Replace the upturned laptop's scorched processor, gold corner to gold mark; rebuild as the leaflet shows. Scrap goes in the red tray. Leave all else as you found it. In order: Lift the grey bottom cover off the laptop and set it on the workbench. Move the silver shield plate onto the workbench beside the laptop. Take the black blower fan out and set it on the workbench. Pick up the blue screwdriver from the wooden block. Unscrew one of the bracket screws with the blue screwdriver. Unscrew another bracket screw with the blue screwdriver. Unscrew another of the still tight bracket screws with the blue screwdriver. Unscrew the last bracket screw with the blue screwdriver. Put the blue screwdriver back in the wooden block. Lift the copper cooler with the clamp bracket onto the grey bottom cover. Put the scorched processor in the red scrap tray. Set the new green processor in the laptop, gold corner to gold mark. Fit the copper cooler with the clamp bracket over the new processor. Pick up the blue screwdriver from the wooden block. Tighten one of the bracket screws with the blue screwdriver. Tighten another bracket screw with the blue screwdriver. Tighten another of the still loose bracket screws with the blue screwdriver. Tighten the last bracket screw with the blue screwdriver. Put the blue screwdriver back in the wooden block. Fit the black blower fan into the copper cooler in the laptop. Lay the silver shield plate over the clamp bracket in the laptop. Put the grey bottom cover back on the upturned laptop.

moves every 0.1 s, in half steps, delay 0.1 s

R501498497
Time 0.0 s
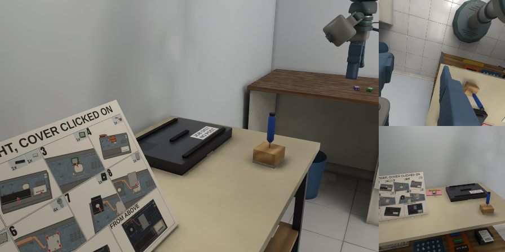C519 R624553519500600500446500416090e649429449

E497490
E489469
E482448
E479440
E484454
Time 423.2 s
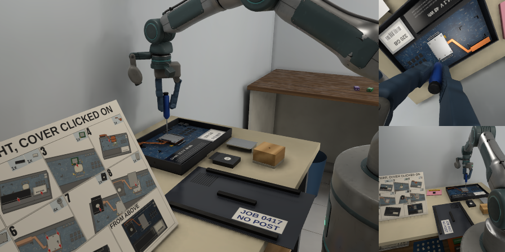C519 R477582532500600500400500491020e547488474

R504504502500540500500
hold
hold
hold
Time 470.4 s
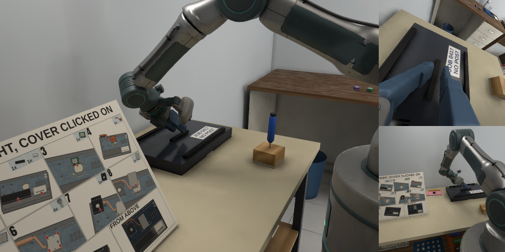C519 R493593518548565558584483449020e531492452

R525458482500500500540
R538446471500500500540
R546434464500500500540
R550430462500502500540
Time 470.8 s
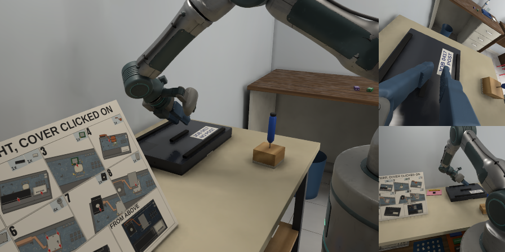C519 R497585515548565559584484449026e536483450

R549432465500502500540
R541444472500502500531
R530456478
R517476487
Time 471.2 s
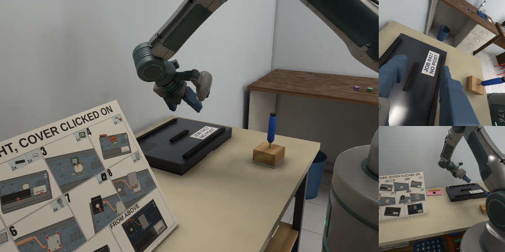C519 R506572508548565559585484449083e545470444

hold
hold
R503498501
hold
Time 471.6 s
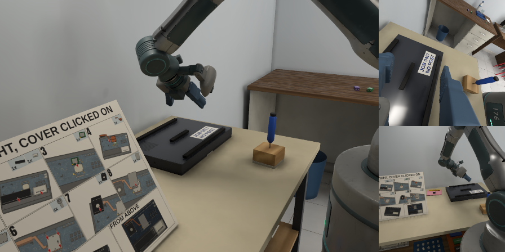C519 R508569507548565558584484448090e547467443

hold
hold
hold
hold
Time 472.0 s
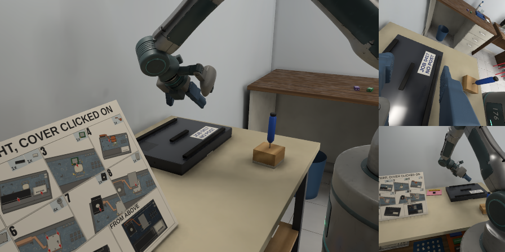C519 R508569507548565558584484448090e547467443

hold
hold
hold
hold
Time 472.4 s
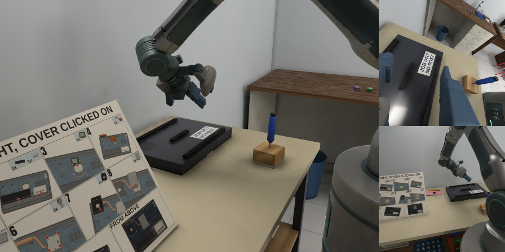C519 R508569507548565558584484448090e547467443

done
